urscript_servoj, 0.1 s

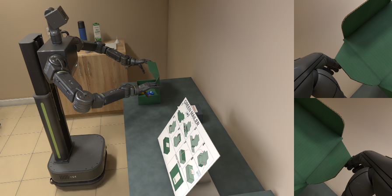R joints 59 52 -80 100 -25 -30 99, 645 -164 902, 67 23 -70, 67 22 71, 81, tips 12 -11 103, 15 88 104, 3 90 106, -10 90 102, -24 88 86. L joints 53 54 -72 102 -22 -29 93, 639 187 902, 68 -20 -71, -67 21 -71, 81, tips 13 11 103, 15 -89 104, 3 -89 105, -11 -90 102, -23 -87 86. Torso joints 667. Base. Camera 546 -1456 1662, 4 85 -53, 100 -6 -3
servoj([1.0375, 0.9025, -1.3977, 1.7454, -0.4319, -0.5183, 1.7244]) # right
rq_move(0) # right
set_thumb([0.012, -0.011, 0.103]) # right
set_index([0.015, 0.088, 0.104]) # right
set_middle([0.003, 0.090, 0.106]) # right
set_ring([-0.010, 0.090, 0.102]) # right
set_little([-0.024, 0.088, 0.086]) # right
servoj([0.9260, 0.9439, -1.2602, 1.7737, -0.3863, -0.5009, 1.6210]) # left
rq_move(0) # left
set_thumb([0.013, 0.011, 0.103]) # left
set_index([0.015, -0.089, 0.104]) # left
set_middle([0.003, -0.089, 0.105]) # left
set_ring([-0.011, -0.090, 0.102]) # left
set_little([-0.023, -0.087, 0.086]) # left
set_torso([0.667])
set_base([0.000, 0.000, 0.0000])

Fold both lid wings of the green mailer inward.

servoj([1.0646, 0.9135, -1.4526, 1.8302, -0.3762, -0.5669, 1.6338]) # right
rq_move(2) # right
set_thumb([0.013, -0.010, 0.104]) # right
set_index([0.021, 0.089, 0.104]) # right
set_middle([0.003, 0.090, 0.105]) # right
set_ring([-0.010, 0.091, 0.102]) # right
set_little([-0.023, 0.088, 0.086]) # right
servoj([0.9458, 0.9568, -1.3122, 1.8547, -0.3448, -0.5436, 1.5426]) # left
set_index([0.020, -0.090, 0.104]) # left
set_middle([0.003, -0.088, 0.106]) # left
set_little([-0.023, -0.088, 0.086]) # left
set_base([0.000, 0.000, -0.0002])
